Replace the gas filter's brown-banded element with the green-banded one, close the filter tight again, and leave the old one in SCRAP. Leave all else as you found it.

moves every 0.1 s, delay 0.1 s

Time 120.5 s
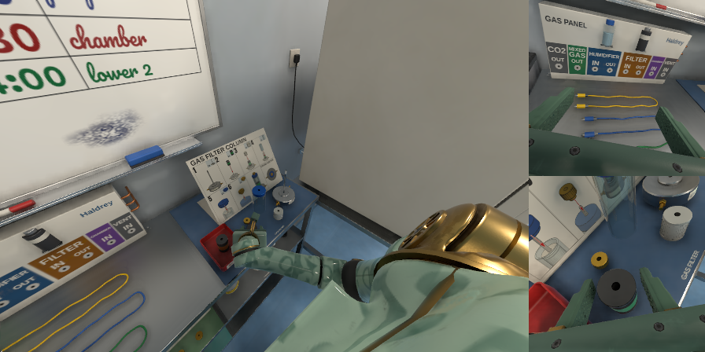C541 R489656350500563578600500499060e558617288 L370615231453532582587500550110e384534152 E463540

R500500500499500500476
hold
hold
hold
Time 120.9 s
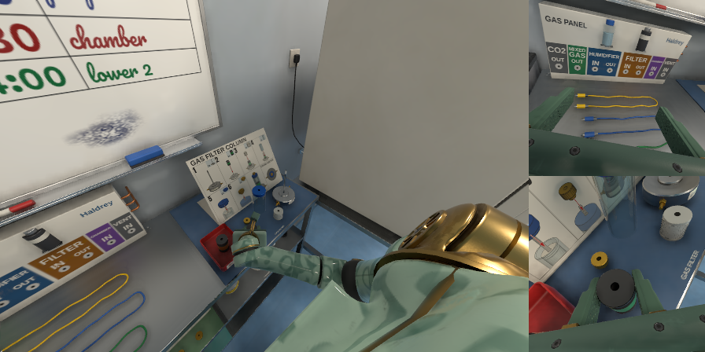C541 R489656350500564577600500499041e558617288 L370615231453532582587500550110e384534152 E463540

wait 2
R500493500
R501485500500499500500
R506474504
R511464510501498500500
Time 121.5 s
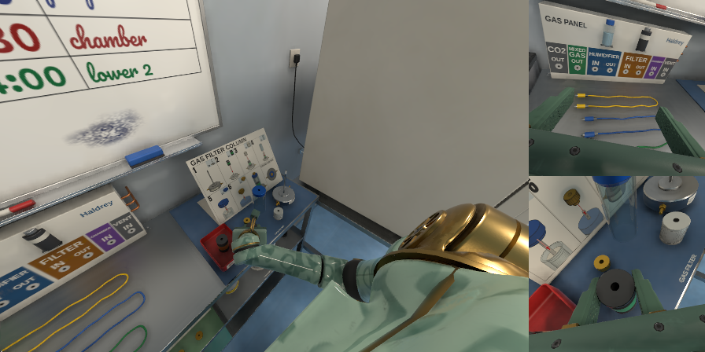C541 R489652350500564577600500500041e559617288 L370615231453532582587500550110e384534152 E463540

R516458517501497500500
R520458523500497500500
R522460528500497500500
R523463530500497500500
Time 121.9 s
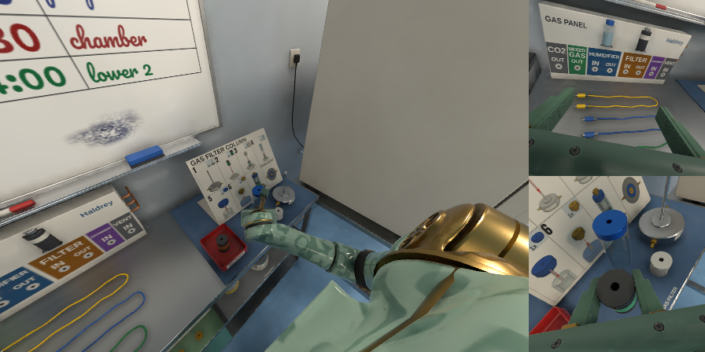C541 R497634359496564577600501505041e565614292 L370615231453532582587500550110e384534152 E463540

R525465533500497500500
R525467535500497500500
R525470537500498500500
R525473538501498500500
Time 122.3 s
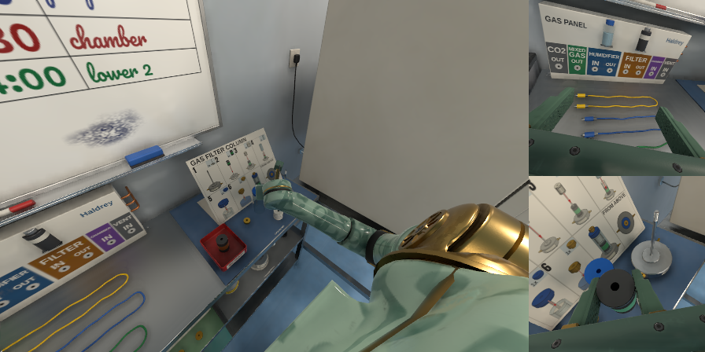C541 R507619373492564577600501510040e574607302 L370615231453532582587500550110e384534152 E463540

R525475540501497500500
R524478541500496500500
R523483542500497500500e513477516
R522487541500497500500e509481513
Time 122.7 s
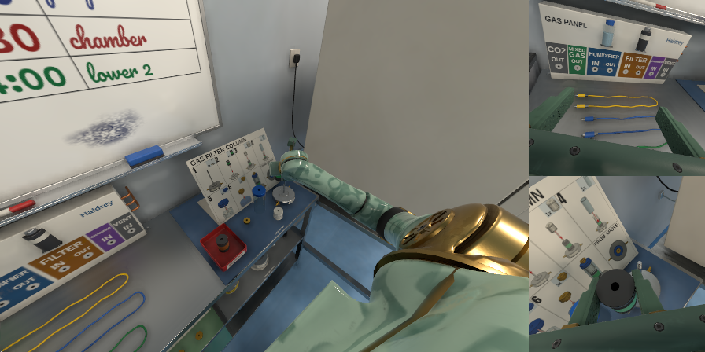C541 R518609391489564576599500514040e582595311 L370615231453532582587500550110e384534152 E463540

R517495533
R511502523501499500500
R505508511501499500500
R501511503
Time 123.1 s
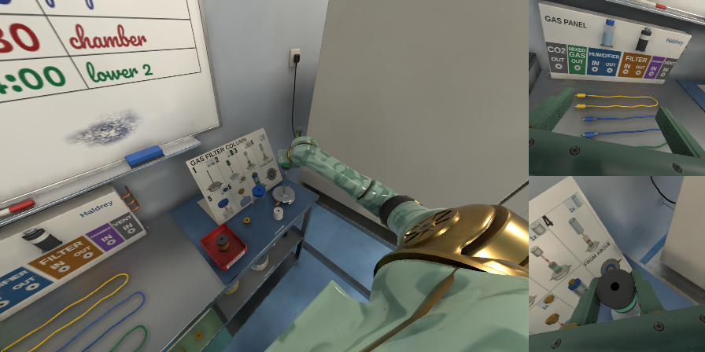C541 R524608404487563576599500517040e585589315 L370614231453532582587500550110e384534152 E463540

R500508499
hold
hold
hold
R500501500
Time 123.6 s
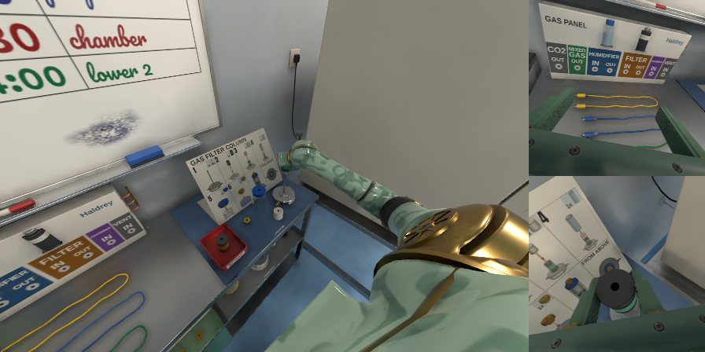C541 R525611404487563576599500517040e585590315 L370614231453532582587500550110e384534152 E463540

R500502500499500500500
R500503500
R500505500
R500506499
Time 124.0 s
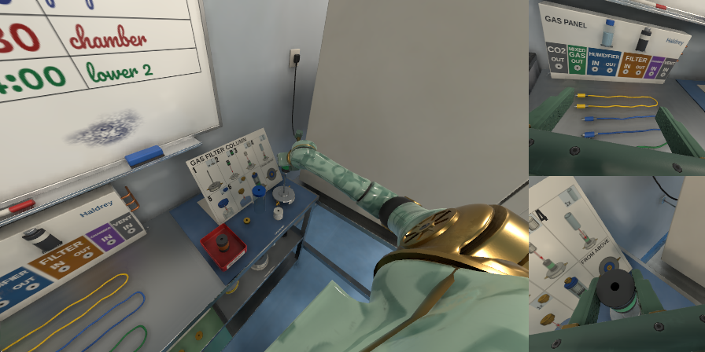C541 R524612404487564576599500517040e585590315 L370614231453532582587500550110e384534152 E463540

R500505499
R500505500
R500505500
R500505499
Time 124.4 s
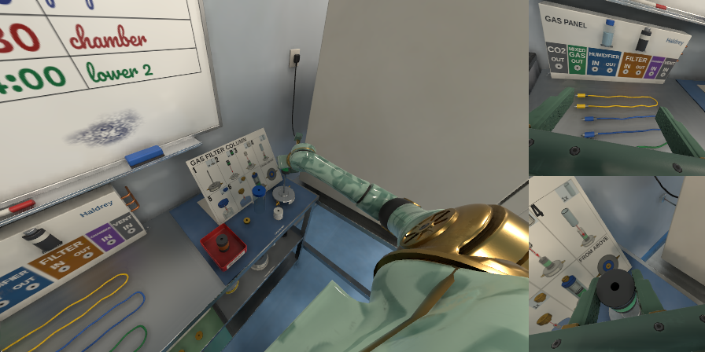C541 R524615404487564576599500517040e585590314 L370614231453532582587500550110e384534152 E463540

R500505499
R500505500
R500505500
R500504499
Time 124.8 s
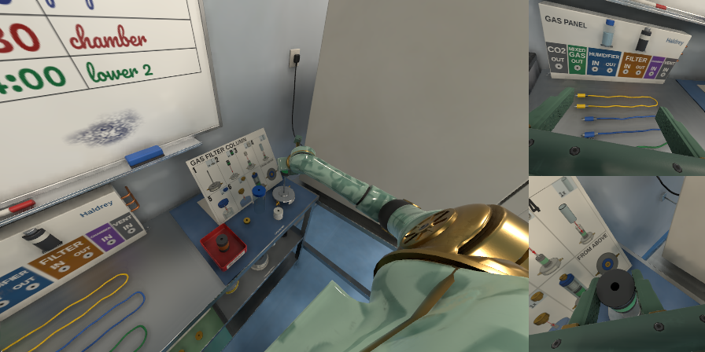C541 R524617404487564576599500517040e584591314 L370614231453532582587500550110e384534152 E463540

hold
hold
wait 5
R501506499
R501514499
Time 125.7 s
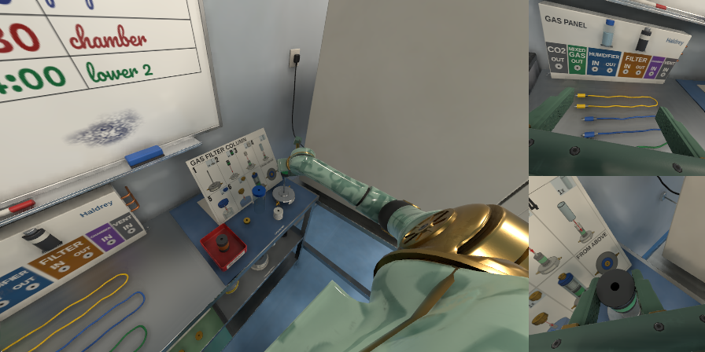C541 R524618404487564576599500517040e584591313 L370614231453532582587500550110e384534152 E463540

R500526499
R500535499e493512492
R501539499e491514491
R501539500
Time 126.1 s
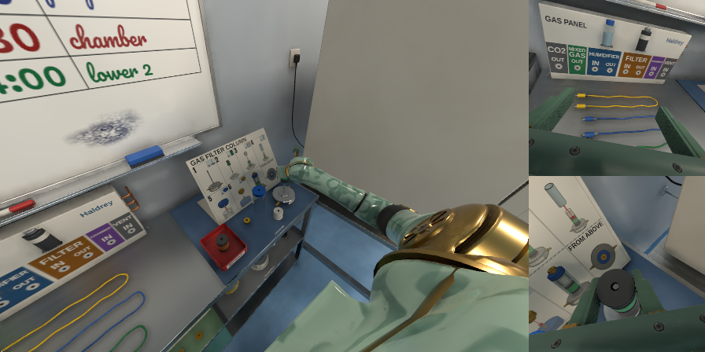C541 R524629404487564576599500517040e583595311 L370615231453532582587500550110e384534152 E463540

R501535499
R500528499
R500519499500500499500
R500511499
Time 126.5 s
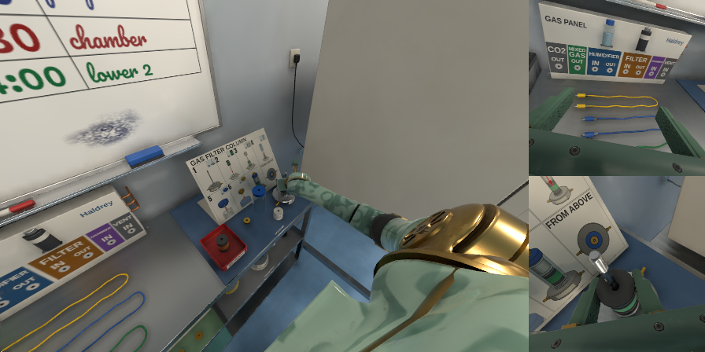C541 R525644404487564576599501517040e579599308 L370615231453532582587500550110e384534152 E463540

R501505499
hold
hold
R501500499500500500519
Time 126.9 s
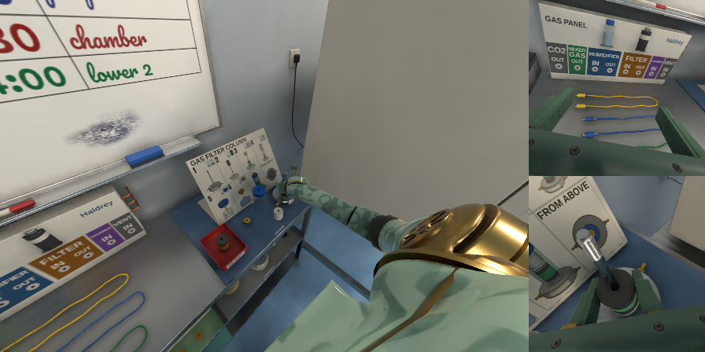C541 R525647404487564576599500517040e578600308 L370615231453532582587500550110e384534152 E463540

hold
R500499500
hold
hold
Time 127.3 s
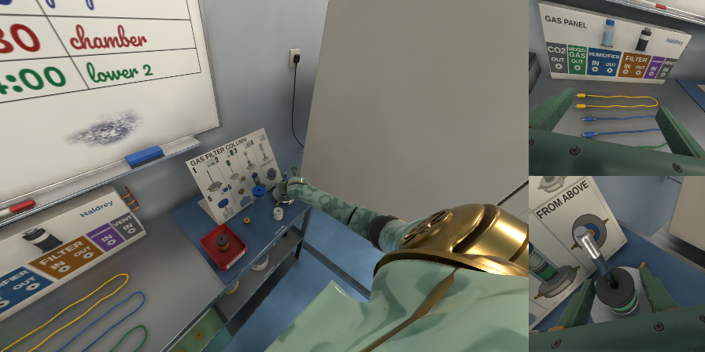C541 R525647404487564576599500517059e578600308 L370615231453532582587500550110e384534152 E463540

hold
R501496495
R502490489
R504482479
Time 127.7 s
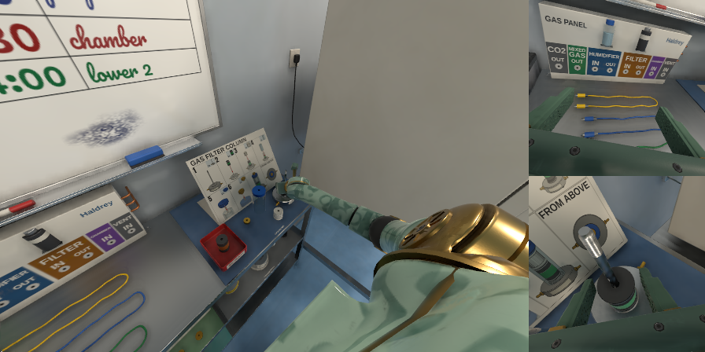C541 R525646402487564576599500517059e579600308 L370615231453532582587500550110e384534152 E463540

R505478469500499500500
R502483460501498500500e525499479
R498493453501496500500e521503474
R494507452501496501500
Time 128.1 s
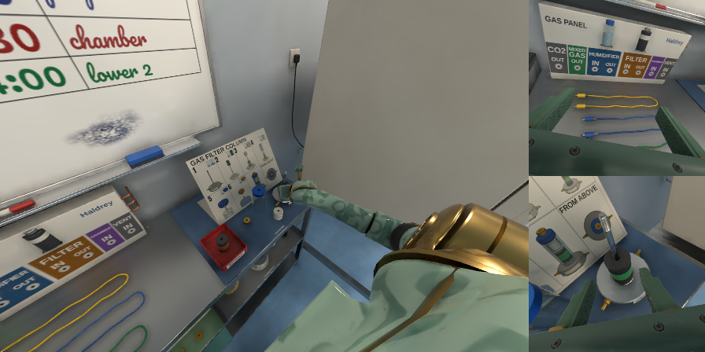C541 R526638388485563576598500519059e588599301 L370615231453532582587500550110e384534152 E463540

R490519454501496501500
R488525460502496500500
R489526466502496500500
R492520476
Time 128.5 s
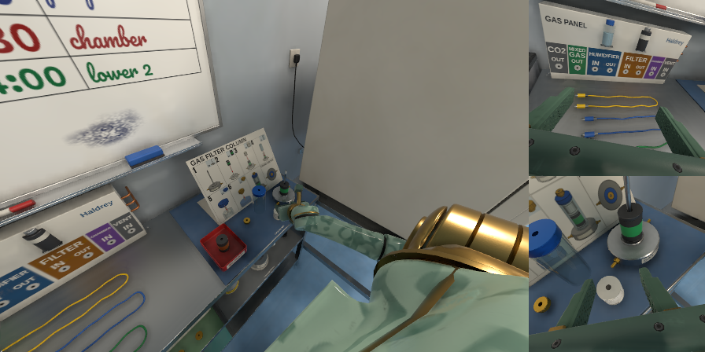C541 R521646369480561576597500525059e593603289 L370615231453532582587500550110e384534152 E463540

R495513485500498500500
R497506494
hold
hold
